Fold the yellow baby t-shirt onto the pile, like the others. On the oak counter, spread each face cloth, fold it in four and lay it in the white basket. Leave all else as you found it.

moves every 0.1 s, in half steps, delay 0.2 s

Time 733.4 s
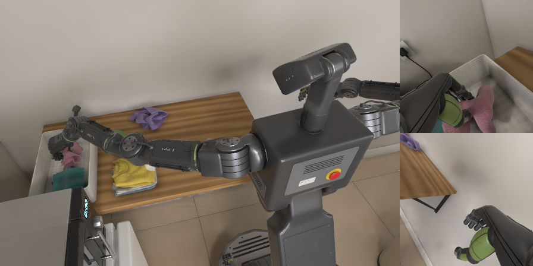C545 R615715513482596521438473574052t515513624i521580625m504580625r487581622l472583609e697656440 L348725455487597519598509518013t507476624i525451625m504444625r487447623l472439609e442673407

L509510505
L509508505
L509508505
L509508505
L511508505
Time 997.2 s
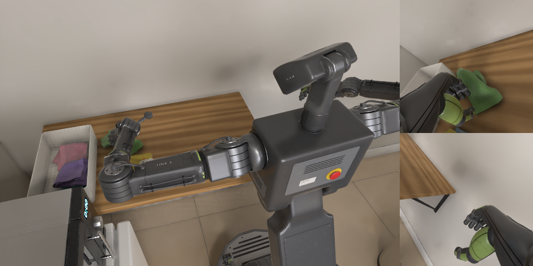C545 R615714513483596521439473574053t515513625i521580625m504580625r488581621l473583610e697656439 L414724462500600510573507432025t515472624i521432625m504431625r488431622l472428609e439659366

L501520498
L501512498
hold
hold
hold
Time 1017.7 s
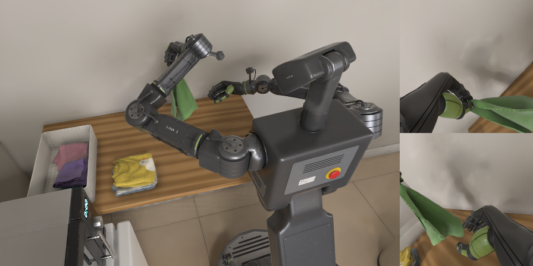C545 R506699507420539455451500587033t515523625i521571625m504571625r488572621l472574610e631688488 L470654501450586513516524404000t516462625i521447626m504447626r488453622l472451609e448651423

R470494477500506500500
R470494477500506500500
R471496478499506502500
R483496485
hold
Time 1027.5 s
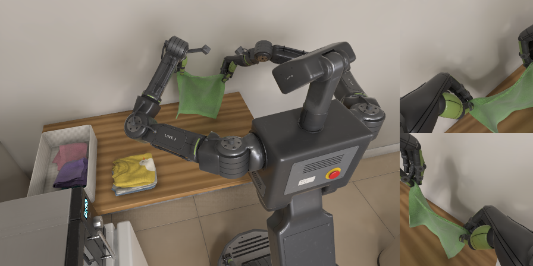C545 R517681518455588485451489587000t516540625i521553626m503550626r488547621l473549609e626661494 L475665508495599516508517402000t516462625i521447626m504447626r488453622l472451609e446661420

R521466520514498481500 L509508505500504488500
R519464519514500481500e492458498 L506508506498504487500
R519462519514500481500 L507510504498506487500
R519464519513500482500 L507508504500506488500
R513478510509500489500 L505502503
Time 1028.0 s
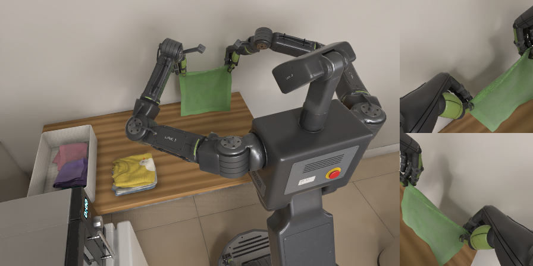C545 R524671525474597499448487584000t516540625i521553626m503550626r488547621l473549609e624650494 L477668511509599515505514401000t516462625i521447626m504447626r488453622l472451609e447664420

hold
R506498501500500500500
hold
hold
R504498498
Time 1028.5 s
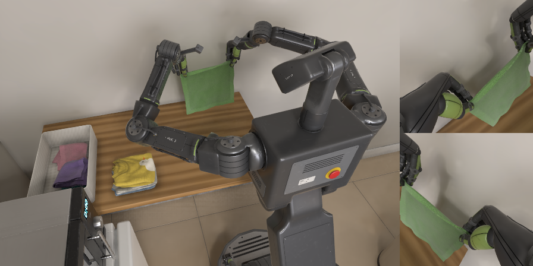C545 R526668527481598504447486583000t516540625i521553626m503550626r488547621l473549609e622645494 L478669512513598515504514401000t516462625i521447626m504447626r488453622l472451609e447665420

hold
hold
hold
hold
hold
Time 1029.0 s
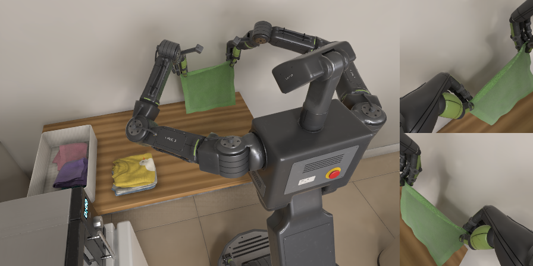C545 R526668527481598504447486583000t516540625i521553626m503550626r488547621l473549609e622645494 L478669512513598515504514401000t516462625i521447626m504447626r488453622l472451609e447665420

hold
hold
hold
hold
hold
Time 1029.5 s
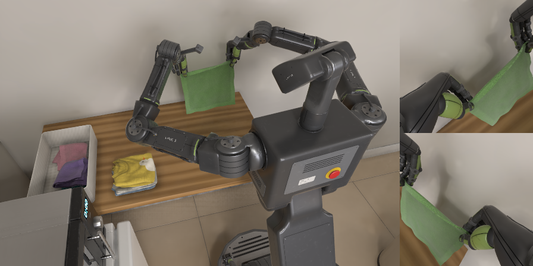C545 R526668527481598504447486583000t516540625i521553626m503550626r488547621l473549609e622645494 L478669512513598515504514401000t516462625i521447626m504447626r488453622l472451609e447665420

hold
hold
hold
hold
hold
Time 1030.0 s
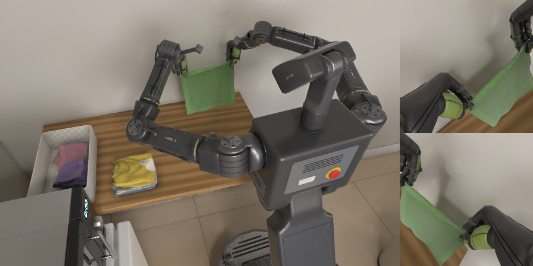C545 R526668527481598504447486583000t516540625i521553626m503550626r488547621l473549609e622645494 L478669512513598515504514401000t516462625i521447626m504447626r488453622l472451609e447665420

hold
hold
hold
hold
hold
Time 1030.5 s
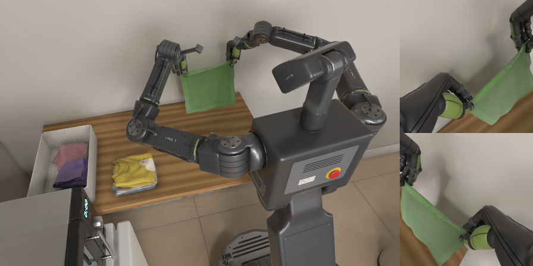C545 R526668527481598504447486583000t516540625i521553626m503550626r488547621l473549609e622645494 L478669512513598515504514401000t516462625i521447626m504447626r488453622l472451609e447665420

hold
hold
hold
hold
hold
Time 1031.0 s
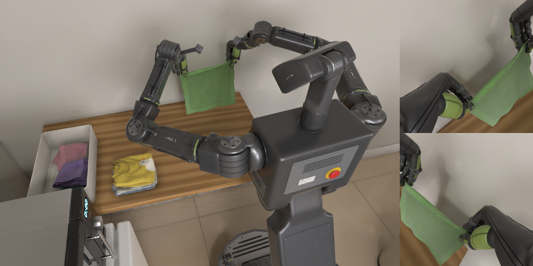C545 R526668527481598504447486583000t516540625i521553626m503550626r488547621l473549609e622645494 L478669512513598515504514401000t516462625i521447626m504447626r488453622l472451609e447665420

hold
R497510520 L495510516
R491520537 L491520534
R492528533 L492526533
R497530520 L496528518
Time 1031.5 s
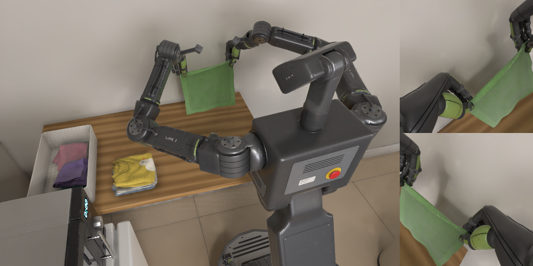C545 R525669529481598504447486583000t516540625i521553626m503550626r488547621l473549609e621646494 L477671514513598515504514401000t516462625i521447626m504447626r488453622l472451609e447666421

R503534499503500502500 L500532500504500500500
R508538484505500503500 L505536484e490522475
R509536477506498506500 L507536476506500501500e487518471
R512534477504498505500e521520501 L507534476506500501500
R512534477505498503500 L510532476506502499500
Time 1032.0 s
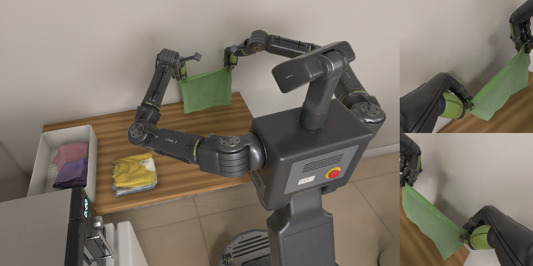C545 R524679531480598506447484583000t516540625i521553626m503550626r488547621l473549609e621651494 L476680516513598517504516401000t516462625i521447626m504447626r488453622l472451609e447670420

R513532475505498503500 L511530474506504499500
R512530470503496502500 L509528470504504500500
R514528466503496502500 L511528467504502500500
R514528466504496505500 L512528465506502501500
R514526466504498505500 L512526465506504501500
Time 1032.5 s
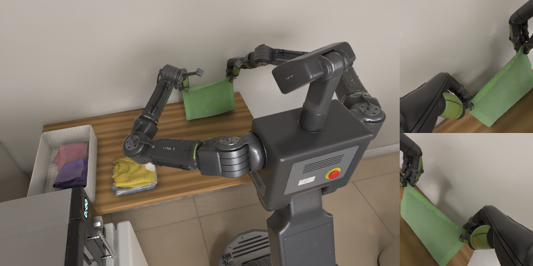C545 R526688525477597510445479581000t516540625i521553626m503550626r488547621l473549609e627657494 L478689509514597522502522402000t516462625i521447626m504447626r488453622l472451609e444675410

R514526466503498502500 L511526467504504500500
R513528468503496502500 L510528469504504500500
R513530471503496502500 L512530470
R513530471e514514497 L512528470503502499500
R514528469502498504500 L512528470503504499500
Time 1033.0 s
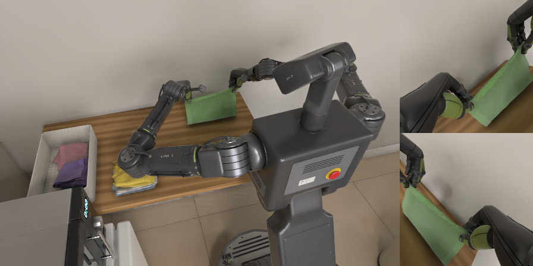C545 R529696516474596513443474578000t516540625i521553626m503550626r488547621l473549609e633663493 L481698501514596526499527404000t516462625i521446626m504447626r488453622l472451609e441678399

R513528468502496504500 L510528469504504500500
R513530468502496501500 L510528469
R512528470503498502500 L512528470503502499500
R512528470502498504500 L511530471503504499500
R512528470502496501500 L512528470503504499500
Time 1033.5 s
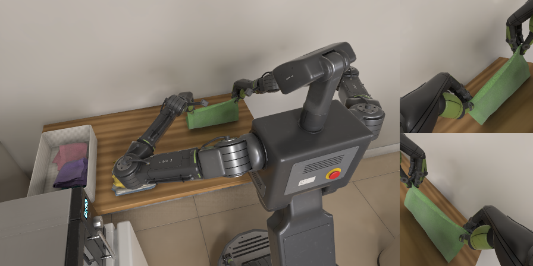C545 R532705508472595515442471576000t516540625i521553626m503550626r488547621l473549609e637669492 L484706493515595529496530405000t516462625i521446626m504447626r488453622l472451609e440678389

R512528470502496501500 L510528469504502500500
R514528469503498502500 L510528469503502502500
R514528469502498504500 L512528470502504501500
R513528468502496504500e512520491 L512528470503504499500
R513528468503496502500 L513528468i499516494
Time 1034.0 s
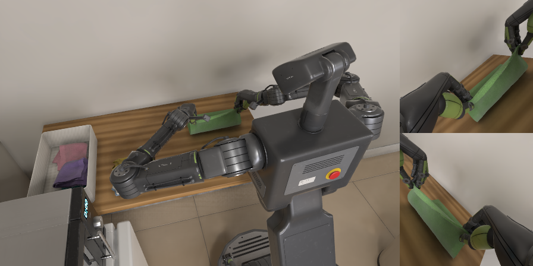C545 R534713500469594516441468574000t516540625i521553626m503550626r488547621l473549609e640676490 L486715484516594531494533406000t516462625i521446626m504447626r488453622l472451609e440677380

R512526470503498502500 L511526467503502499500
R513528468502498501500 L510526469504504500500
R513526468502496504500 L510528469504504500500
R513526468502496504500 L511528467504504500500
R514526466503496502500 L513526468
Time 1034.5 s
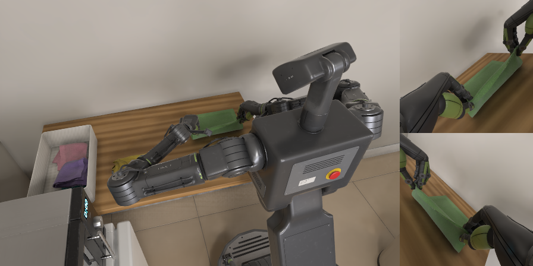C545 R537722491467593518439465571000t516540625i521553626m503550626r488547621l473549609e642683487 L489723476517592534491536407000t517462625i521447626m504447626r488453622l472451609e440675372

R514526466503496502500 L511524467503504499500
R514526466502496504500e510518487 L511524467503504499500
R514524466501496503500e510518487 L512524465503504499500
R514522466502496501500e509522485 L512524465504504500500
R515522464e509524485 L513522463
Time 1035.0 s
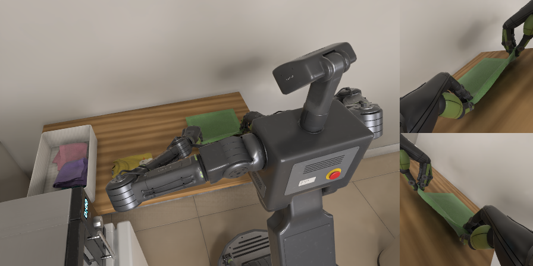C545 R540729482464591519438461568000t516540625i521553626m503550626r488547621l473549609e645690483 L491730467519591536488539409000t517462625i521447626m504447626r488453622l472451609e440673367

R514518466501498503500e509520485 L512518465502502501500
R509510477 L509510477
R504502493502500501500
hold
hold
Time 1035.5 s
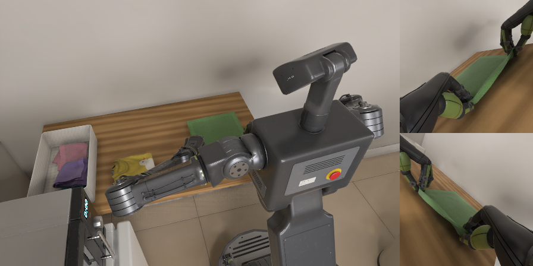C545 R542734475462591519437460567000t516540625i521553626m503550626r488547621l473549609e647695479 L494735460519591538486541410000t517462625i521447626m504447626r488453622l472451609e441672362

hold
R505496496498500499500m501493496 L503496495i498515494m500507497
R507496493497500498500t501513495i500494498m501501499r499507501l498506501 L502494492497500501500t500487495i499506498m500500499r499493501l498493501
R508496491t500493499i501513501m501512500r499517502l497518501 L502494489496500500500t499506499i500488501m500488500r499480502l498484502
R508494491498500499500t499479500i500520500m500523501r500528502l499524501 L502496489497500501500t499519500i501480500m500483500r499471501l500474500
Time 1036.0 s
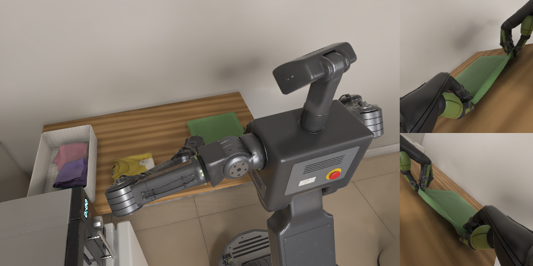C545 R542734475463591519437460567000t516540625i521553626m503550626r488547621l473549609e647696479 L494735460519591538486540410000t517462625i521447626m504447626r488453622l472451609e441672362

R506494490497500498500t499475500i499519499m501525500r500519499l501518500 L504496490497500501500t499522500i500480499m500479500r501481500
R505494491497500498500t499483500i499513498m500516499r501509498l501510499 L504494490496500502500i500486498r501493498
R505496491498498496500i500505499m500506499r501505498l502507498 L504496490494500501500i500495499m500493500r501497498l501494499
R505496491l501505499 L504496490496500500500t499505500r500497499
R505494491497500498500r500503500 L504496490496500500500
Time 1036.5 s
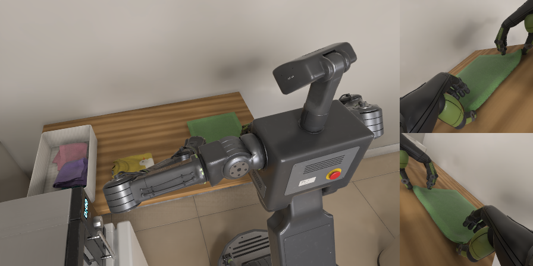C545 R543733473465592516436464568043t515518625i521576625m504576626r487573622l471575610e647695480 L494734457518592534486537408042t515481624i521424626m504424625r488427622l472424610e441668362

R508496491 L504496490
R507496493497500498500 L504494490496500502500t500500499
R507496493496500495500 L504494490494500501500t500499500
R507492493496500495500 L502494492494500501500t500498500
R507492493498500496500 L501494491494500501500
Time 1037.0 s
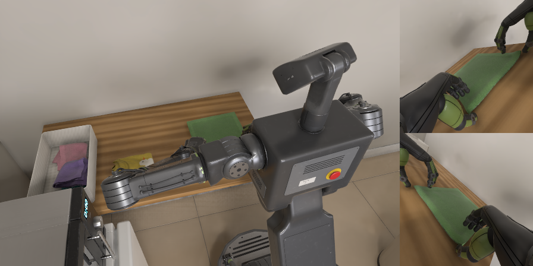C545 R545733471467594513435468569045t515517625i521576626m504577625r488577621l472579609e647695480 L494734455518594530486533407045t515484624i521424626m504424626r488424622l472421609e440665362

R506494494497500498500 L501492491494500501500
R506494494495500497500 L502492492494500501500
L503494495
R504496498
hold
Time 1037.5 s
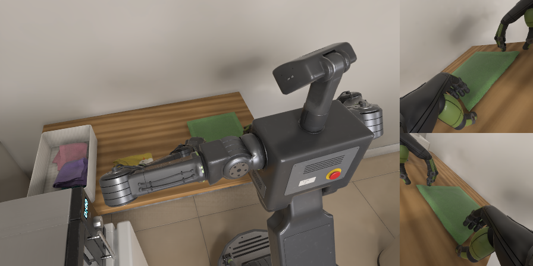C545 R546731469471595510434473570045t515517625i521576626m504577625r488577621l472579609e646693481 L494733453517595525486528405044t515482624i521424626m504424626r488424622l472421609e440661363

hold
R502478504498504496500t500505500i500496500m500495500r500496500l500496500e487484513 L501478503494496501500t500496500i500504500m500504500r500504500l500504500
R501460510493508493500t500507499i500497499m500498499e476470523 L498458508490492501500t500495499i500503499m500502499
R498458511491510492500t500504500i500497500m500497500 L495456511490490501500t500497500i500503500m500504500
R497466512493510493500t501507499i500496500m500498500 L499466513490490501500t500495500i500504500m500502500
R497474517493518496500t500499500i500501500m500501500 L498474518490486501500t500501500i500499500m500499500
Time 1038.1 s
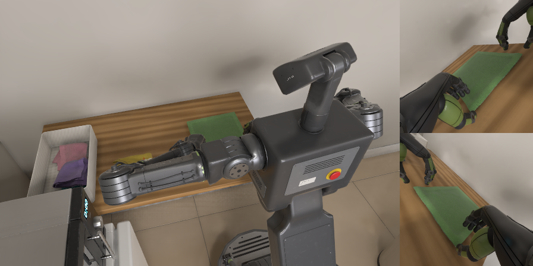C545 R546727470474596508435476572038t515521625i521573625m504574625r488574621l472576609e644690484 L493728453516596522489524404038t515480624i521427625m504426625r488427622l472424609e439659363

R496482518495526497500i499500500m500499500 L500480523493480500500t501493499i500504499m500502499
R493484524494528499500i500501500 L500484531494478499500t500502500i500499500m500501500
R489486529494528499500e461496509 L499486537495478497500e510580534
R487488532497528498500e461494509 L498488541496478500500
R487490532497528498500e459498505 L499490544496478500500
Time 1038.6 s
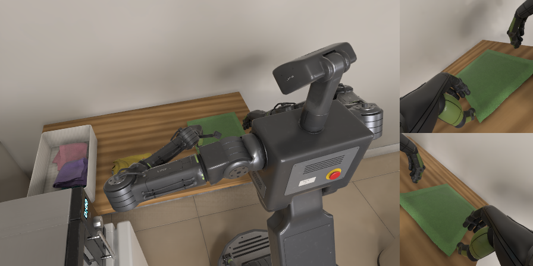C545 R544721475479598505449484585035t515522624i521572625m504572625r488573621l472575609e635688487 L492722459514598516504516401030t515475624i521430625m504428625r488427622l472425609e440673366

R489492533494528499500e466502502 L499492544496480500500
R489494533494526499500e470500503 L498494541494482499500
R488496535496516500500 L499496539494488499500
R488498535496504500500 L498498538494496499500
R490498536494500499500 L496498537496500500500
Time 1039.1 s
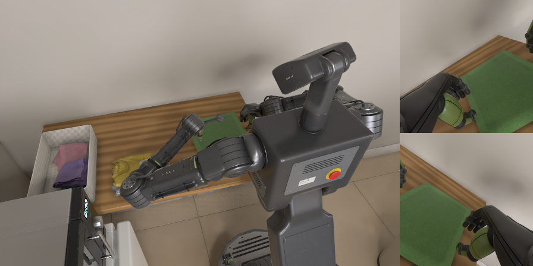C545 R540719485482598505473491596036t515522624i521572625m504572625r488573621l472575609e626687488 L491720472513598513523510403035t515478624i521428625m504428625r488427622l472425609e445691381

R491498534494500499500 L497496536496500500500
R495498520 L499496521
L501496506
hold
hold
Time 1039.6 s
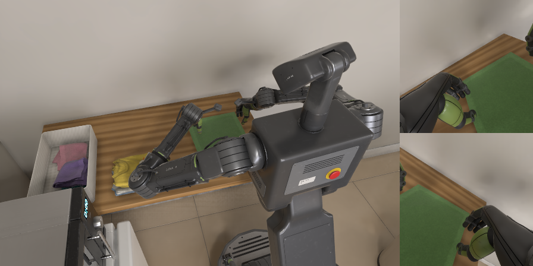C545 R537719493484599500475496597036t515522624i521572625m504572625r488573621l472575609e625686489 L490720481514599509525505403035t515479624i521428625m504428625r488427622l472425609e448696391

R501514503 L500512500
R499528506 L501526503498498499500
R498532508498498499500 L501532503
R498530508 L500530504
R501530506e502508497 L501530503499500502500
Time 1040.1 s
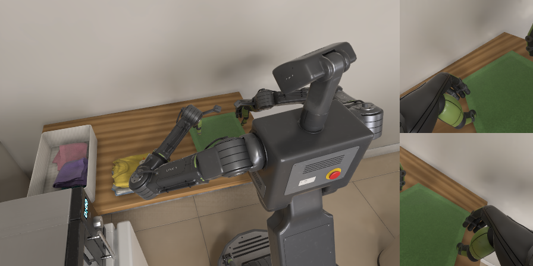C545 R537722494484599500475496597036t515522624i521572625m504572625r488573621l472575609e625687488 L490723481514599508525505403035t515479624i521428625m504428625r488427622l472425609e448697391

R501530506500500500500e504506498 L501528503
R500530504 L500528504500500500500
R501530503 L500526504
R502518501 L501516503
hold
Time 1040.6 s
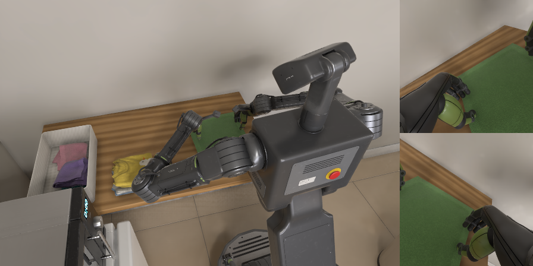C545 R536730496484599499474497597036t515522624i521572625m504572625r488573621l472575609e626690487 L489731483514599508526504403035t515479624i521428625m504428625r488427622l472425609e450700390

L504498498
hold
hold
hold
R501502498 L501502498
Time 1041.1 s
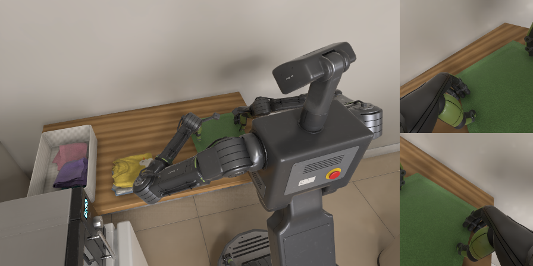C545 R536733497484599499474497597036t515522624i521572625m504572625r488573621l472575609e626691486 L489734483514599508526504403035t515479624i521428625m504428625r488427622l472425609e451701389

R501506498 L501506498
R503508499 L503508499
R503506499 L503506499
R503504499
Lm500499500
hold
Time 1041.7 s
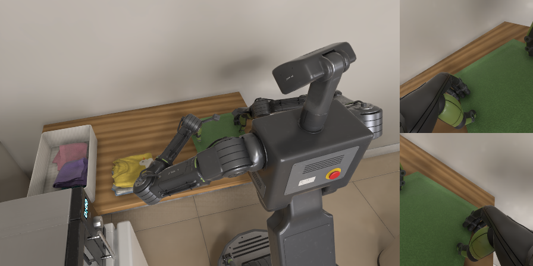C545 R536735497484599499474497597036t515522624i521572625m504572625r488573621l472575609e626692486 L489736483514599508526504403035t515479624i521428625m504429625r488427622l472425609e451701389

L503500499t500500501
hold
Rm501501500 L503502499
R503502499
Lm500499501
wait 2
R501502498t500504500i500495500m499496500r500495500l500495500 Lt500494500i500505500m500505500r500505500l501505500
hold
Rt500504500i500495500m500496500r500495500l500495500 Lt500493500i500505500m500505500r500505500l500505500
Rt500504500i500495500m500496500r500495500l500495500 Lt500493499i500505500m500505500r500505500l500505500
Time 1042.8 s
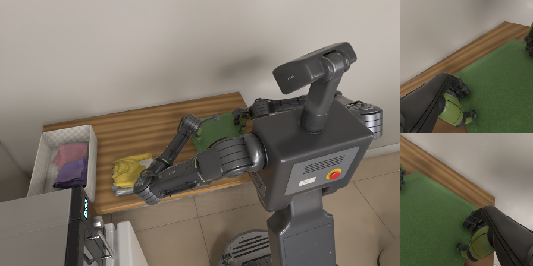C545 R536735497484599499474497597035t515522624i521571625m504571625r488572621l472574609e626692486 L489736483514599508526504403034t515478625i521429625m504429625r488429622l472426609e451701389

Rt500504500i500495500m500496500r500495500l500495500 Lt500494499i500505500m500505500r500505500l500505500
Rt500504500i500495500m500496500r500495500l500494500 Lt500494500i500505500m500505500r500505500l500505500
Rt499505500i500495500m500496500r500495500l501494500 Lt500496500i500505500m500505500r500505500l500505500
R504502498t499505500i500495500m500496501r500495500l501494500 L502502497t500496500i500505500m500505500r500505500l500505500
Rt499505500i500495500m500496501r500495500l500494500 Lt500495500i500505500m500505500r500506500l500505500
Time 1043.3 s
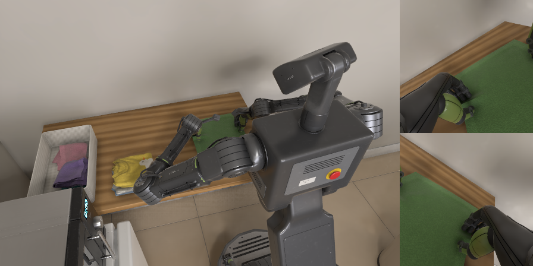C545 R535735497484599499474497597023t516527624i521563625m504565625r488563621l472565609e626692486 L489736483514599508526504403016t515469624i521438625m504437625r488437622l472435609e451701389

Rt500505500i500495500m500495500r500495500l500494500 Lt500495500i500505500m500505500r500506500l500505500
Rt500506500i500494500m500495500r500495500l500494500 Lt500494500i500506500m500504500r500506500l500505500
Rt500506500i500494500m500495500r500495500l500494500 Lt500494499i500506499m500504500r500506500l500505500
Rt500506499i500494499m500495500r500495500l500494500 Lt500493499i500507499m500505500r500506500l500505500
Rt499507500i500493499m500495500r500495500 Lt500496499i500507498m500505500r500506499l500505500
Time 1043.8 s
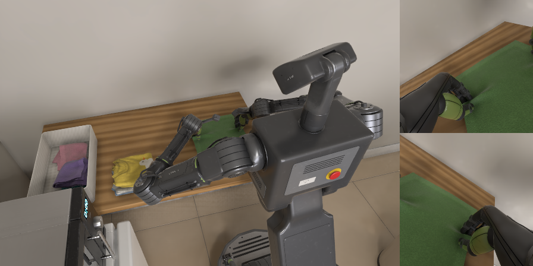C545 R535735497484599499474496597009t515533625i521555626m504558625r488555622l472555610e626692486 L489736483514599508526504403004t515464625i521445626m504444625r488446622l472443609e451701389

Rt499504500m500495500r500495500 Li499503499m500505500l500505500
Rt499503499m500494500 Lt500489497i499505498m500502499
Rm500494499 Lt501482495i499509497m500503498
Rt500510498i499497499m500498499 Lt502475491i499514495m500505497
Rt501518495i499493498m500498498 Lt502474490
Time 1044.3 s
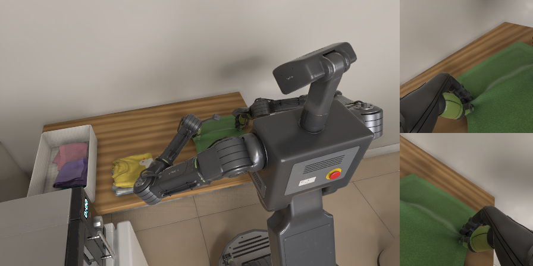C545 R535735497484599499474496597003t515534626i522552626m504553626r488548622l472549610e626692486 L489736483514599508526504403003t515465626i521447626m504448626r487452622l472450609e451701389

Rt502525492i498489496m501496497 Lt502474490i498514494
Rt502527490i498487495m501494497 Lm501506497
Ri499487495
Lt502474490
hold
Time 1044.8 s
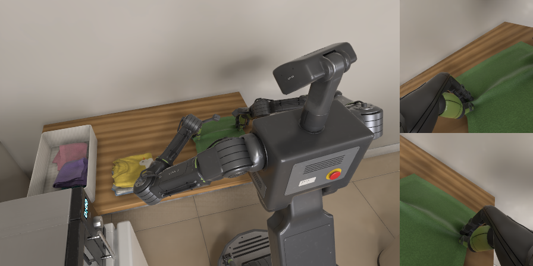C545 R535735496484599499474496596001t515536626i520551626m504552625r488547622l472549610e626692486 L489736483514599508526504403001t516463626i522448626m504447626r487452622l472451609e451701389

Rt501527490i497487495m500493497 L503504499
hold
R503506499
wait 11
R504490500 L502488501
R503474502 L501474503
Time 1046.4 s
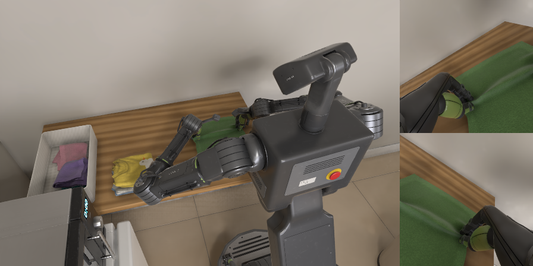C545 R535735496484599499474496596000t515537626i520551626m504552625r488547622l472549610e626692486 L489736483514599508526504403001t516463626i522447626m504447625r487452622l472451609e451701389

R502464504 L501464506
R502462501 L502460504
R503462502500500500500e496478510 L505460503500500500500
R503462502e498476511 L504462505
R502464504 L503464507
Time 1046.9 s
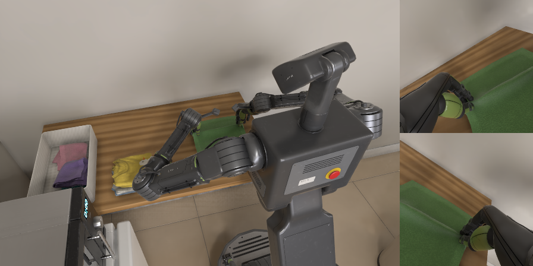C545 R536728497484599499474497597000t515537626i520551626m504552626r488547622l472549610e626690487 L489729485514599507526504403001t516463626i522447626m504446626r487453621l472451609e450700392

R501466506 L503466507
R503464507 L505464508
R507464507 L506464509
R511464509 L511462509502500501500
R513462510 L514462511
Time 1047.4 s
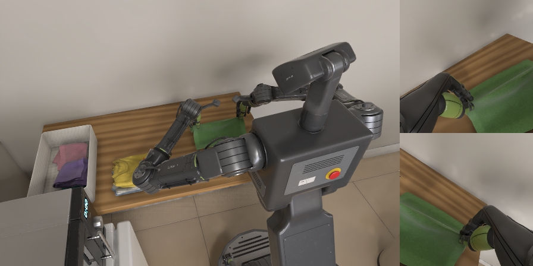C545 R536719499484599499474497596000t515537626i520551626m504552626r488547622l472549610e625685489 L489719487514599507526504403001t516463626i522447626m504446626r487453621l472451609e450698397

R515464509502500501500 L514464511
R516464512502502501500 L516466512
R518468513 L518468513
R519470514 L519470514
R518474516e517480503 L518474516502502501500
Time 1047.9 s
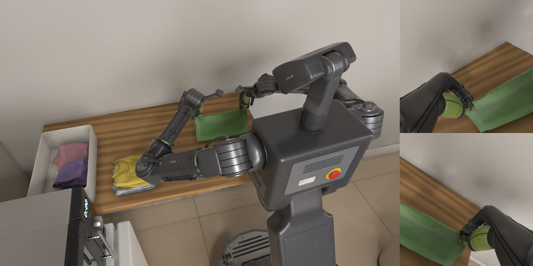C545 R539709502484599500475496597000t515537626i520551626m504552626r488547622l472549610e628680491 L492710490514599508526504403001t516463626i522447626m504446626r487453621l472451609e451696405

R518478516502500501500e515480502 L518478516
R518482516 L516484517
R518484516 L517486518503500499500
R519488519502502501500 L519488519
R521488520 L520488521502502501500
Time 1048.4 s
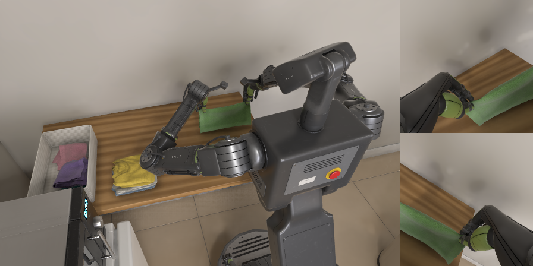C545 R544703507483599501475495597000t515537626i520551626m504552626r488547622l472549610e633676491 L497705495513599509525505403001t516463626i522447626m504446626r487453621l472451609e454695413

R522488521503502499500 L520488524502502501500
R521490523 L520490524
R522492525 L522490525503500499500
R524492526502502501500 L521490527
R525492525 L523492528503502502500
